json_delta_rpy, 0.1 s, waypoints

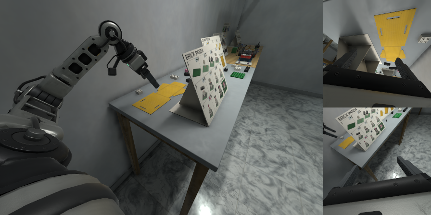R 348 -180 254, 64 55 -54, 67 -74 3, 110. L 448 383 153, 51 -24 -82, 39 92 -3, 110. Base. Head 38 36. Camera 109 54 345, 64 50 -58, 61 -79 0

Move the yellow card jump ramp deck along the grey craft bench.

{"right": {"position": {"x": 0.3, "y": 0.2, "z": -0.1}}, "left": {"position": {"x": 48.4, "y": 22.2, "z": -29.5}, "rotation": {"roll": 1.3, "pitch": 1.8, "yaw": 7.8}}, "base": {"forward": 0.5, "left": 0.0, "turn_left": 0.0}, "head": {"pan": -0.7, "tilt": -0.1}}
